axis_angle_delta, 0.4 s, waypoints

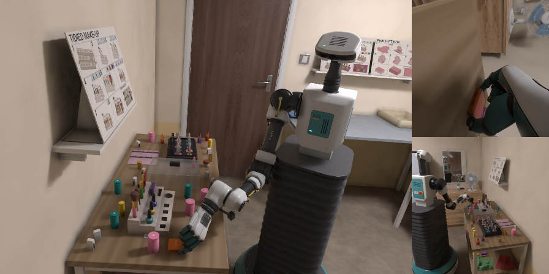R 645 -298 14, 38 -60 -71, 85 53 0, 35, tips 15 13 124, 15 81 126, 7 44 74, -10 40 66, -21 39 59. Base. Camera 1313 104 751, -82 -42 -39, -49 87 8

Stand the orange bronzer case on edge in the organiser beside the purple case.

position: 0.0 0.0 0.2; gripper: 1.7; thumb: 0.1 1.3 -0.2; index: 0.2 -1.4 -0.2; middle: 0.0 0.0 -0.3; ring: 0.0 0.0 -0.3; little: 0.1 0.0 -0.3
base: 0.0 0.0 0.0
